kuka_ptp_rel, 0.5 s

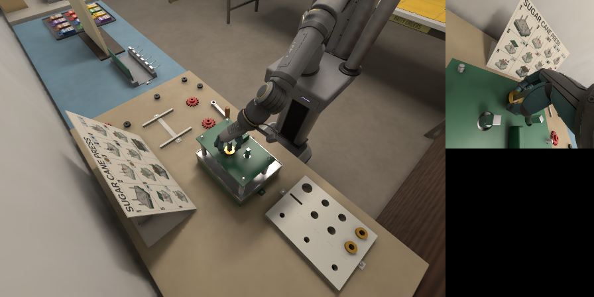R joints -34 39 -22 90 -29 34 76, 586 84 175, 0 0 -100, 82 -58 0, 25, tips 13 18 104, 18 56 105, 3 56 105. Torso joints 576. Base. Camera 846 324 718, -38 -40 -83, -71 70 -1

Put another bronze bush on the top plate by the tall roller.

PTP_REL {A1 -0.24, A2 0.29, A3 -0.17, A4 0.25, A5 -0.12, A6 -0.40, A7 0.45}
GRIP(9.9)
SET_thumb({thumb_x 0.1, thumb_y 7.7, thumb_z -2.5})
SET_index({index_x -0.3, index_y -4.5, index_z -1.2})
SET_middle({middle_x 0.6, middle_y -3.4, middle_z -1.5})
